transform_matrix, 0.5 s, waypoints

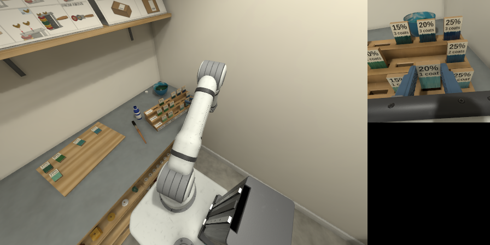R 377 -564 941, 92 -19 -34, -20 -98 0, 39. Base. Camera -32 86 1574, 37 -53 -76, -82 -57 0
matrix: 0.329 -0.198 0.923 0.377 -0.064 -0.980 -0.187 -0.564 0.942 0.002 -0.335 0.941; gripper: 0.039
base: 0.000 0.000 0.000

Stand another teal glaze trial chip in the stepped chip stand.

matrix: 0.329 -0.197 0.924 0.378 -0.064 -0.980 -0.187 -0.564 0.942 0.003 -0.335 0.933; gripper: 0.030
